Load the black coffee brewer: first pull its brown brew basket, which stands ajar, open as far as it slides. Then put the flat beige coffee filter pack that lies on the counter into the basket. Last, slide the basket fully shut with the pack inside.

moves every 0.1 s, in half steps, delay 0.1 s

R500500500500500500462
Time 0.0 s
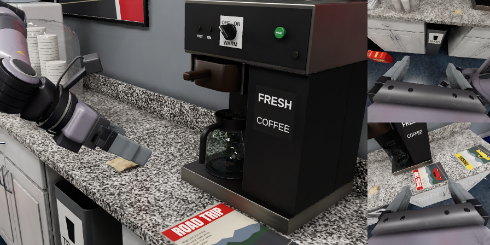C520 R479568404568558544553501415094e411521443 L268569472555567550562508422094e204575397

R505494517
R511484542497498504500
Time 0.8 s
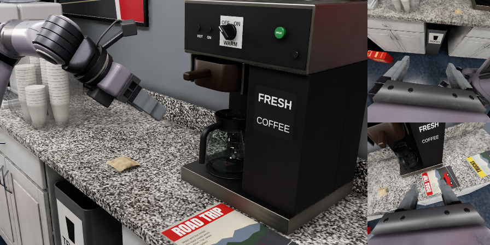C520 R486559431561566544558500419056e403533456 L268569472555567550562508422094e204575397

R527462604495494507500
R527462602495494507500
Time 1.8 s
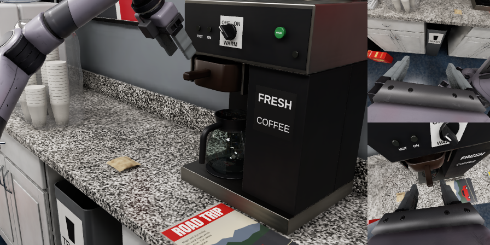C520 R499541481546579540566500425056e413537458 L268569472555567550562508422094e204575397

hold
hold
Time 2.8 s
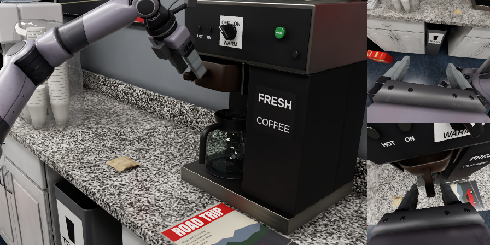C520 R506556486546579541567500425056e416543462 L268569472555567550562508422094e204575397

R512524510
R506508503500500500500
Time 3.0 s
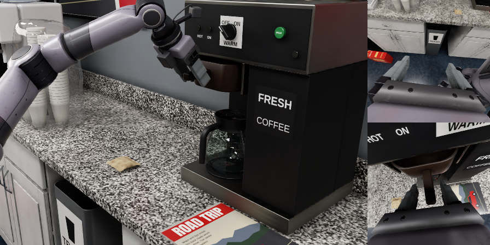C520 R508560488545579542567500426056e417546463 L268569472555567550562508422094e204575397

R500500500
R498498500500500500460
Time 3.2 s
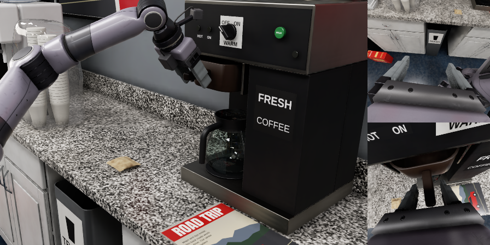C520 R508561488546579541567500426056e417546463 L268569472555567550562508422094e204575397

R498500500500500500460
R500500500500500500460
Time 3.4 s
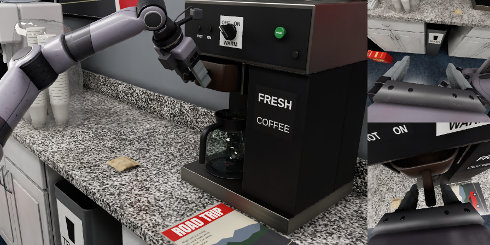C520 R508560488546579542567500426056e417546463 L268569472555567550562508422094e204575397

R500500500500500500460
R497500504500498500474
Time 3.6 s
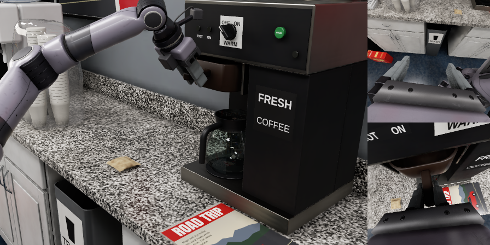C520 R508561488546579541567500426026e417546463 L268569472555567550562508422094e204575397

hold
R497500504500500500500
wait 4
R480500486
R461500469
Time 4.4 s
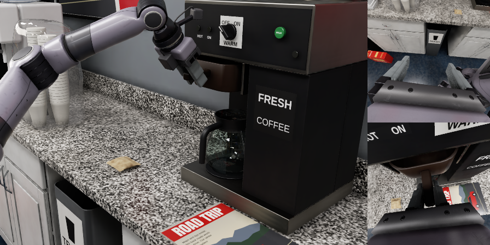C520 R508561488546579541567500426026e417546463 L268569472555567550562508422094e204575397

R440500449
R431500440
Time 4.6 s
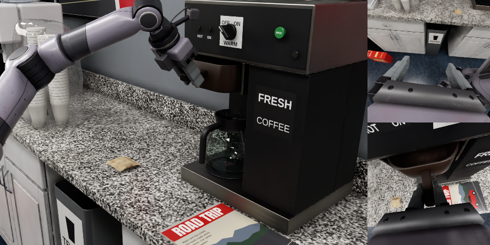C520 R505560485546579542567500426026e414546463 L268569472555567550562508422094e204575397

R426500435
R428500433
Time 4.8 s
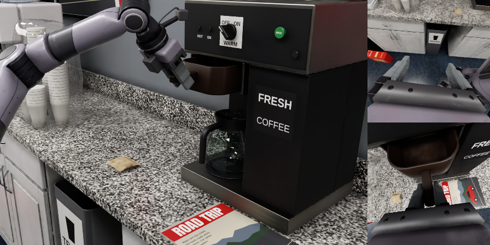C520 R498560479546578542567500426026e408546464 L268569472555567550562508422094e204575397

R441500443
R456502458
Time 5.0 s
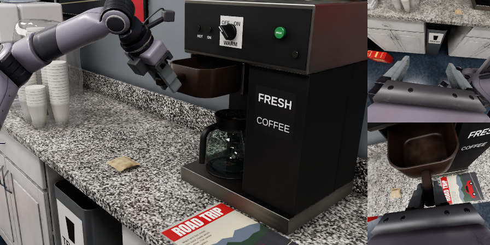C520 R491560472546578542567500426026e401545464 L268569472555567550562508422094e204575397

R474502471
R485502481
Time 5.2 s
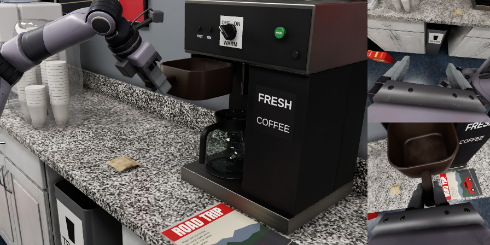C520 R486560468546578542567500426026e398545464 L268569472555567550562508422094e204575397

R490502486
R492502488
